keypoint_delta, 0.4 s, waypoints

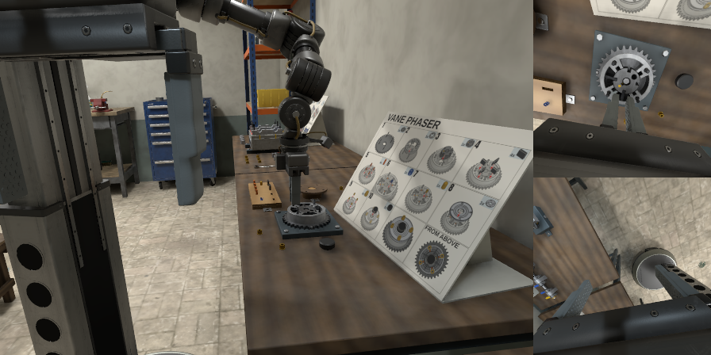R -108 56 200, 0 100 0, -99 0 10, 110. L 60 279 783, 0 100 0, 9 0 -100, 13. Base. Camera 352, -1 27 96, 100 3 0

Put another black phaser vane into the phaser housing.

R500500500 L486482555514500498487500503 B500500500
